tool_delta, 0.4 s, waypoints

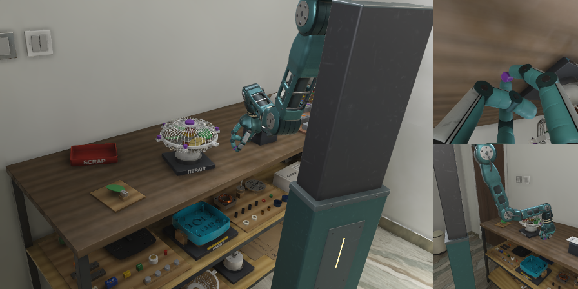R 136 659 1344, -37 93 -3, -81 -34 -47, 24, tips 0 30 107, 12 7 154, -14 8 155. Base. Camera 1530, 3 44 90, 100 -7 0

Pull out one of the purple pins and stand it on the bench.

R492488490558485464486t500500500i496498499m505497498 B500500501
